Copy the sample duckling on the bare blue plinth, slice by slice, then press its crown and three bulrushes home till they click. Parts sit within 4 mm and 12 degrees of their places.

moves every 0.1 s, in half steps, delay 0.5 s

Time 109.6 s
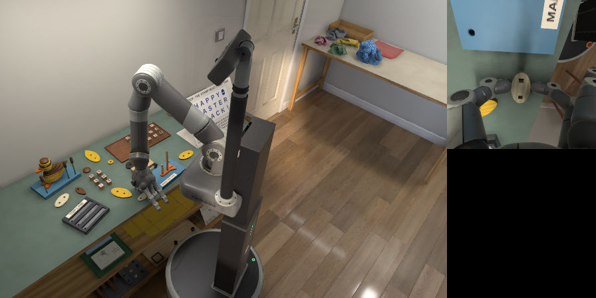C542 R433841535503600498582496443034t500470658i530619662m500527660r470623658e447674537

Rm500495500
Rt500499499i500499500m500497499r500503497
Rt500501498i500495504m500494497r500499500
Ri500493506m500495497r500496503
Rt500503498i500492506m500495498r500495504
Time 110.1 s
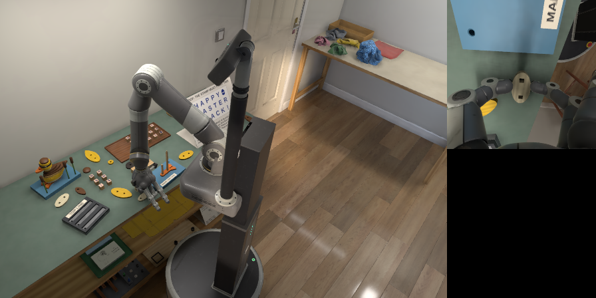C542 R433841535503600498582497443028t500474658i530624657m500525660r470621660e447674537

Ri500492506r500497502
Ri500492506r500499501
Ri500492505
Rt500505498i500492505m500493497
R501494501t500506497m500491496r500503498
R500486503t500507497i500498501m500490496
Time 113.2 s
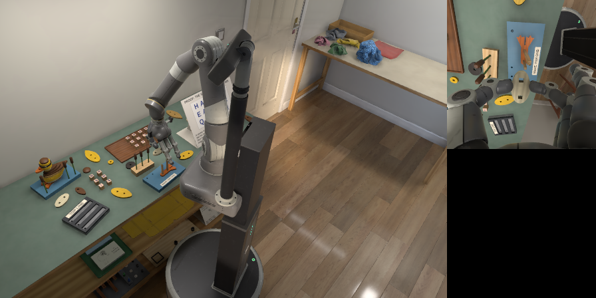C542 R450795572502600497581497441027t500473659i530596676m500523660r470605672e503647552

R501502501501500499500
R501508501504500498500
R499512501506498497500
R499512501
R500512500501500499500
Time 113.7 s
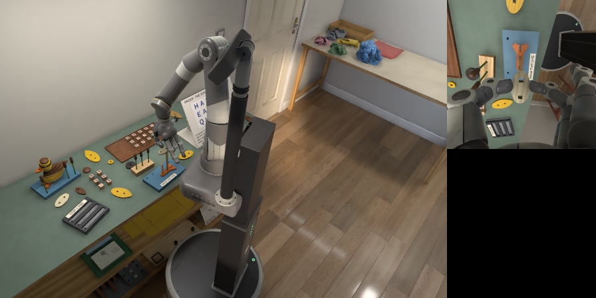C542 R455796574502600497581496441027t500473659i530595676m500523660r470605672e507647554

R501510499
R500508497
R499508499
R500508500
hold
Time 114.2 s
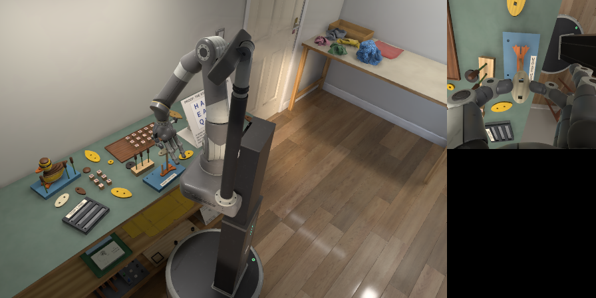C542 R455798574504600500581497442027t500473659i530595676m500523660r470605672e505648556

R499502501
hold
hold
R501506501492500506500
R501512501483500512500e535514544
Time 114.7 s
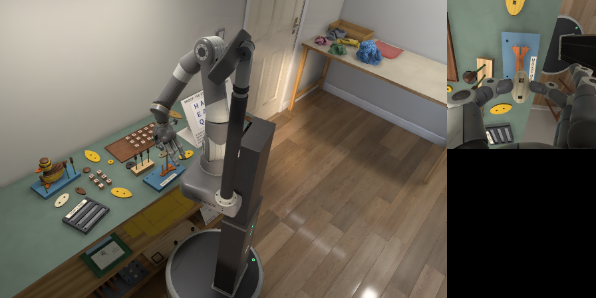C542 R455800574504600500581497442027t500473659i530595676m500523660r470605672e504649558

R503514503481500515500e554526568
R503514503481500515500e570538583
R503516503481500515500e579550589
R502518504481500515500e587562588
R502518504481500515500e593576585
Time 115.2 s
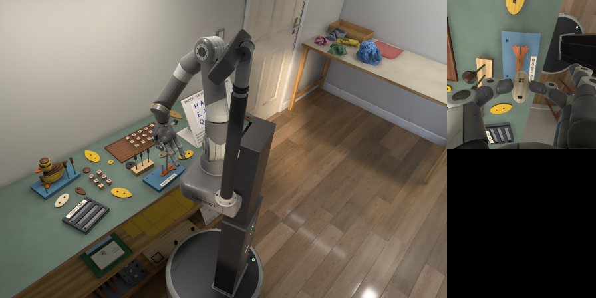C542 R455801574503600498581497442027t500473659i530595676m500523660r470605672e505649559

R501518501481500515500e598590582
R501518501481500515500e600600575
R501516501483500512500e591602561
R501514501485500510500e583606549
R501514501485500510500e587618542
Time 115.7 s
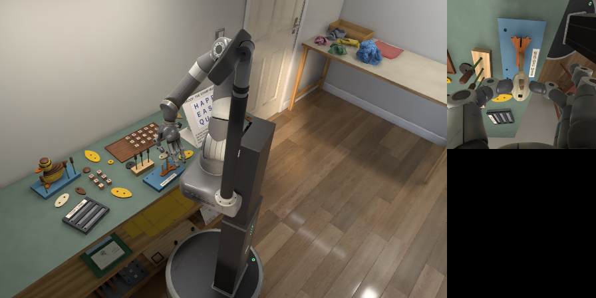C542 R455805574490597480582497443027t500473659i530595676m500523660r470605672e523661580

R501516501485500510500e586632535
R501514501486500509500e577638524
R500512503490500507500e568640512
R500510503492500506500e558636503
R500510503493500504500e545630496
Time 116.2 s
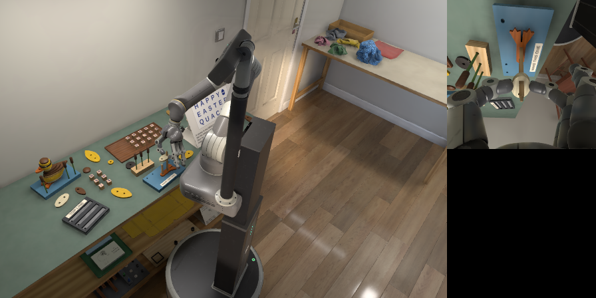C542 R455809574479591464582497443027t500473659i530595676m500523660r470605672e549686598

R500510503499500501500e524606495
R499514501508500494500e494538506
R497516500515500487500e472486518
Re476478513
hold
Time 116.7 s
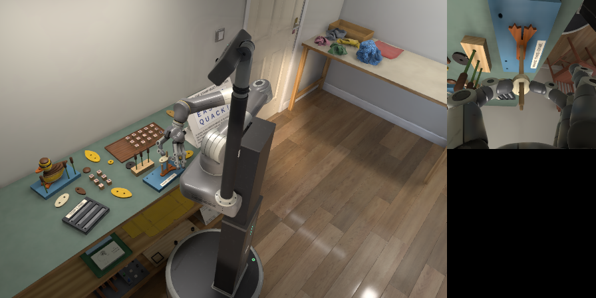C542 R455811574471584455582498443027t500474659i530595676m500523660r470605672e569723603

R500502500
hold
R500504500503498500500
R500508500506498497500
R500510500506498494500
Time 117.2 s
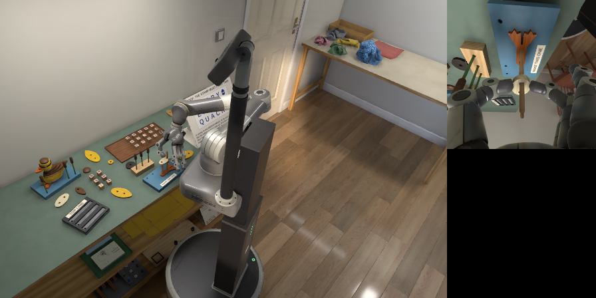C542 R455814574475588460582497443027t500474659i530595676m500524661r470605672e569733605

R500510500504500496500
R500512500
R500514500
R500514500
hold
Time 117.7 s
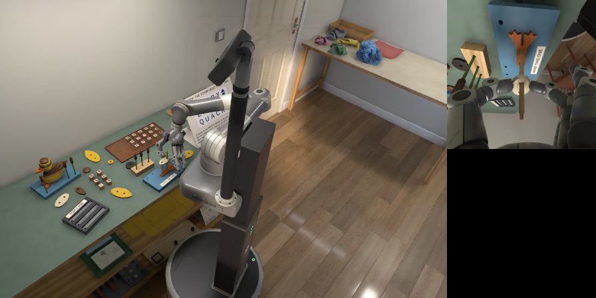C542 R455814574476589461582498443026t500474659i530595676m500523661r470605672e568732605

hold
R500514500
R500528500e497518503
R500534500e497522503
R500532500e494520503
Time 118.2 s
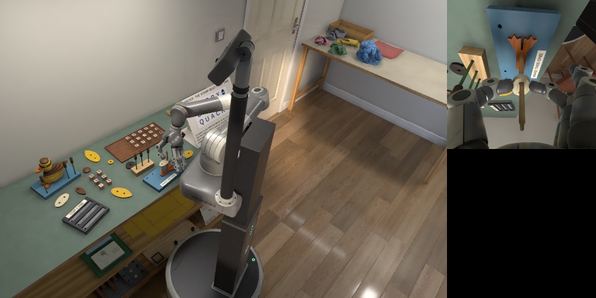C542 R455818574477590463582497443026t500474659i530595676m500523661r470605672e567731606

R500532500
R500532500
R500532500
R500530500
R500522500
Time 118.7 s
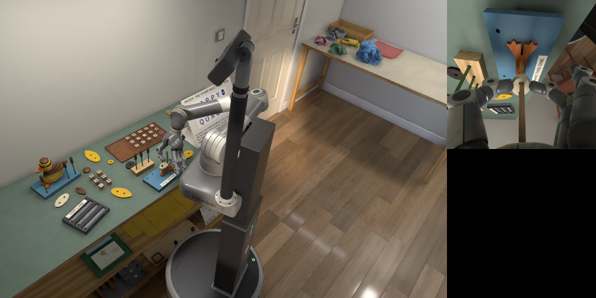C542 R455823574477590463582497443026t500474659i530595676m500523661r470605672e566734607

R499512501
R500506500
Re501508499
hold
hold
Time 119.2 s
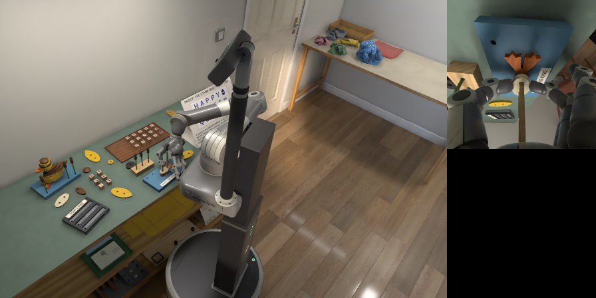C542 R455832574477590463582497443026t500474659i530595676m500523661r470605672e564738607

Rt500511494m500483492r500502499
Rt500504498m500494498r500501500
Rt500499500m500501500
Rt500497500m500502500
Rt500496500m500504500
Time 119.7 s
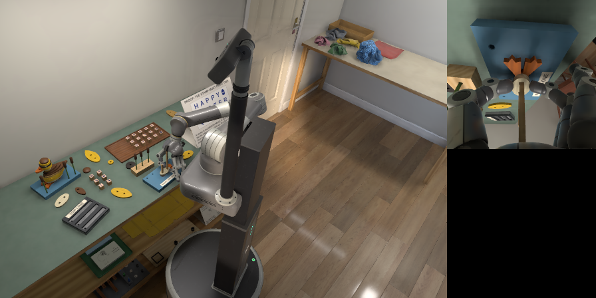C542 R455833574477590463582497443026t500474659i530595676m500523661r470605672e564740607

Rt500495500m500505500
Ri500514492r500509494
Ri500517491r500514489
Ri500517490r500511492
Ri500516489r500508493
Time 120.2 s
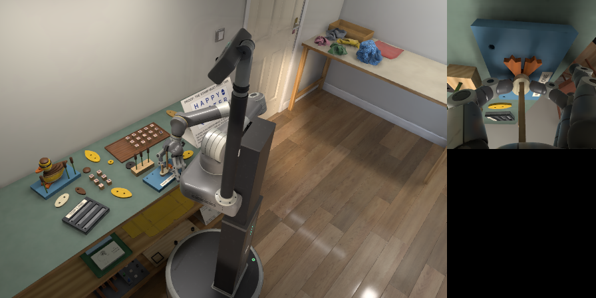C542 R455833575477590463582497443028t500473658i530595676m500524661r470605672e564740607

Ri500511491r500508493
Ri500509492r500507494
Ri500504496m500500499
hold
Ri500505496
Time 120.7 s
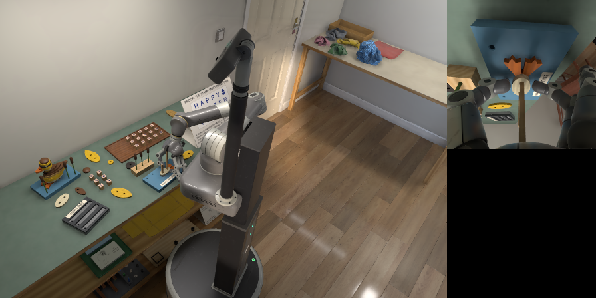C542 R455833574477590463582497443037t500469658i530611668m500529661r470616665e564740607

R500496500t500497499i500505496m500504500
R500478500t500495499i500505496m500506500
R500454500m500505500
R500432500t500497500e508466494
R499418499i500502498e510462493
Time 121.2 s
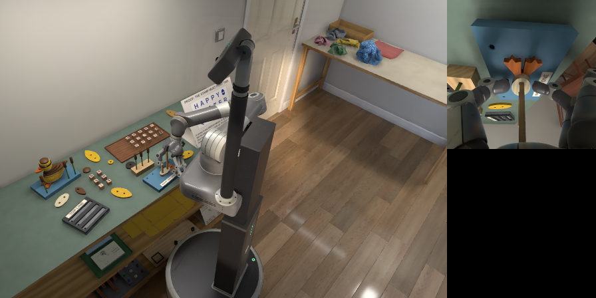C542 R455833574477590463582497443038t500468658i530619662m500529660r470624657e564740607

R496406496500502500500i500502498e508458491
R490400496500506500500e508456491
R474408487499520501500e500468494
R457424478499534501500e487478502
R444454472500542500500i500503497e472492515
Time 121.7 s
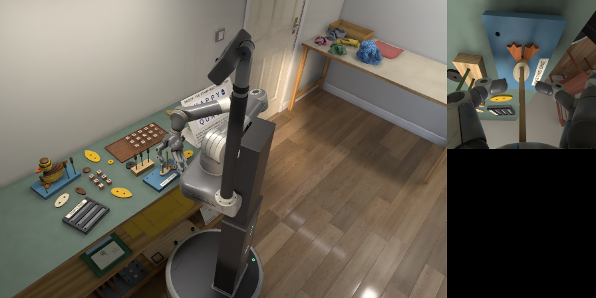C542 R455822574477590463582497443048t500464658i530623659m500534660r470624657e566735607

R436482469500546500500e460508525
R434498468499548501500e448518528
R438504469501548501500e441514530
R438504469501548501500
R437504468501548501500
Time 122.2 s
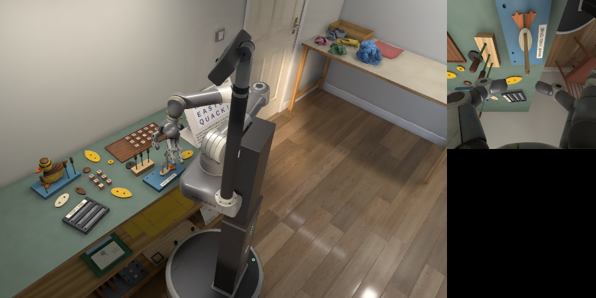C542 R448798571471591469570498428048t500463658i530623659m500534660r470624657e566724605

R434506468501548501500e393494525
R431506465503550500500e375498524
R430506464503554500500
R425508462503556500500
R423510462503556500500e337490489
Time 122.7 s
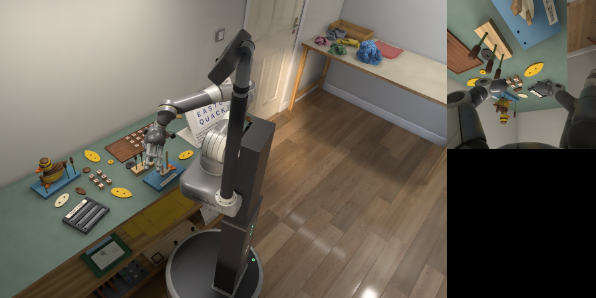C542 R430798563461591485531498405048t500463658i530622659m500534660r470624657e549726613

R424516464501556499500e339498474
R425524462500556500500e345504460
R423530462501556501500e350506446
R421536461503556500500e354514433
R421538461501558499500e367526428
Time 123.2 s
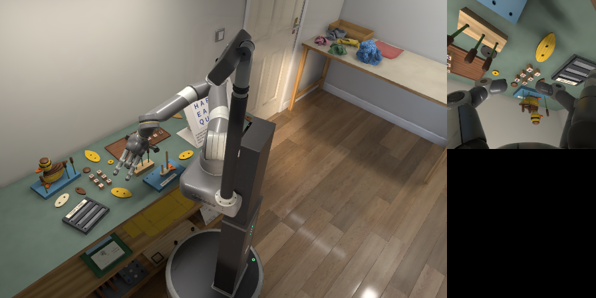C542 R411800554460591507481499402048t500463658i530622659m500535660r470624657e513723618

R421540461500558500500e378518417
R421542464501558501500
R420540462501558501500e401512406
R423538465500554500500e413512403
R428532468501550501500e428524410
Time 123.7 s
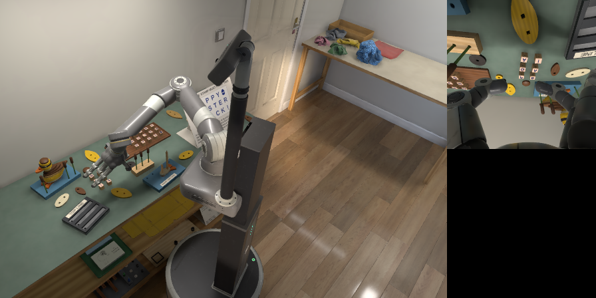C542 R390808544470592527432500426048t500463658i530622659m500535660r470624657e471724606

R440528473500544503500e444534422
R451526479499534501500e460532437
R463520484499524501500e472528454
R474512489500516503500
R486506495500510503500
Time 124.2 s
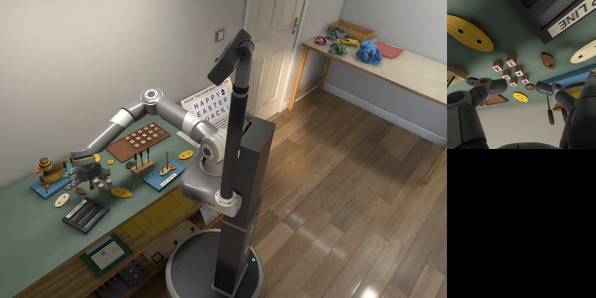C542 R369819535490591539404501473048t500463658i530622659m500535660r470624657e442729581

hold
R499500501
hold
R500500500500500500500
hold
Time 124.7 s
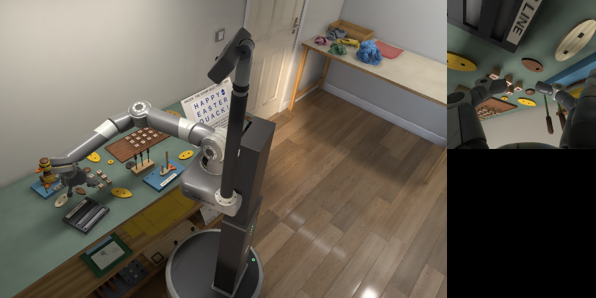C542 R358824530501591541400501500048t500463658i530622659m500535660r470624657e431736564

hold
Ri500497502
Ri500489509
Ri500487510
Ri500491506
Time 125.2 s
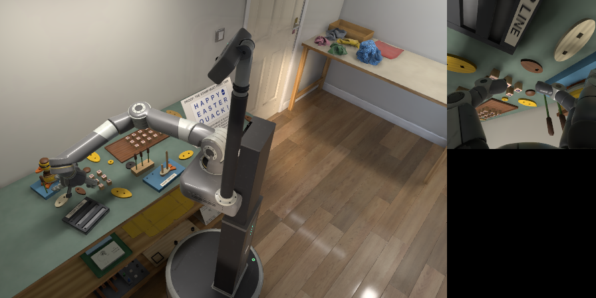C542 R358824530501591541400500501048t500463658i530622659m500535660r470624657e431737563

Ri500493505
Ri500493504
Ri500492504
Ri500495503
Ri500494503
Ri500494502
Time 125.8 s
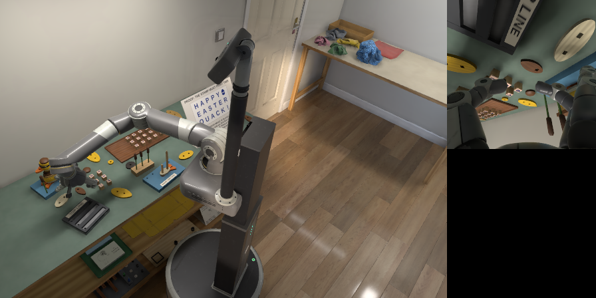C542 R358824530501591541400500501048t500463658i530609670m500535660r470624657e431737563

Ri500497501
Ri500496501
R501502501i500495502
R501514501
R501526501i500497501
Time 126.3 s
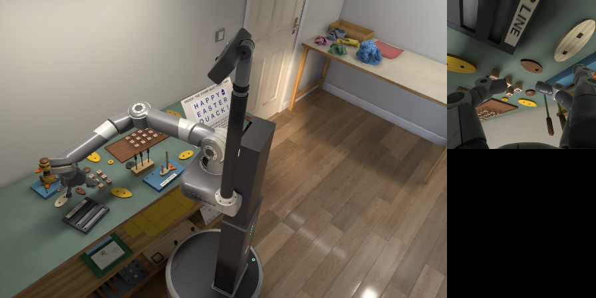C542 R358824530501591541400500501048t500463658i530600675m500535660r470624657e431737563

R500528500
R500524500
R501528501
R501534501
R500524500
Ri500498501
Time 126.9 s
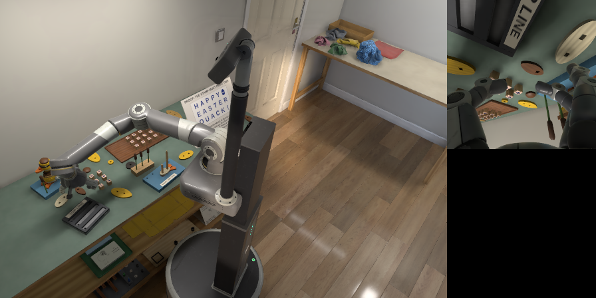C542 R358827530501591541400500501048t500463658i530591678m500535660r470624657e430738563

R500510500i500495502
Ri500491504
Ri500488505
R503508491i500487505e495512487
R503508470i500485505
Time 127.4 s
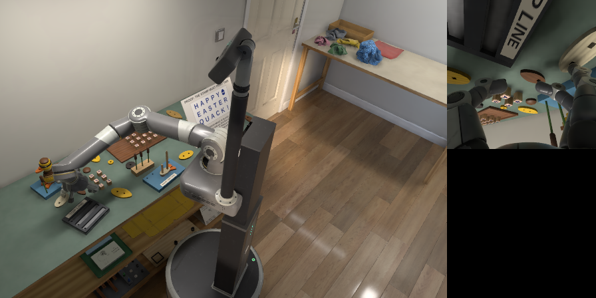C542 R358834530499591541400499501048t500463658i530593677m500535660r470624657e431742563

R506510450501498493500i500485505
R507510440
R508512442
R507512443i500488504
R506512445i500492503e482508447
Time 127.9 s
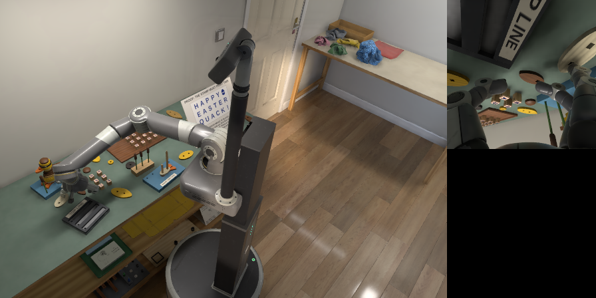C542 R358834529498592540400497502048t500463658i530593677m500535660r470624657e431743563

R507512443i500495502e486514451
R507512440i500499501
R506512442i500500501
R507512443i500501500
R507510443
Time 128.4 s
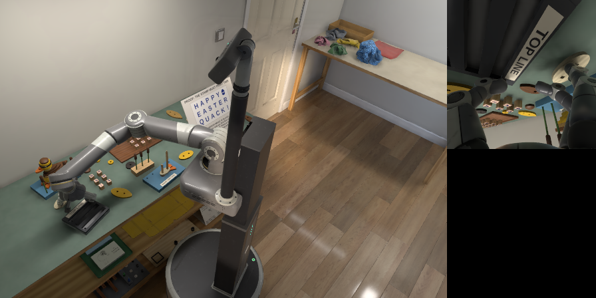C542 R358834515497591540400496502048t500463658i530587679m500535660r470624657e427743555

R506508453i500495502
R504504473i500491503
R503496491i500489504
R504482498e498494496
R503470500i500491504
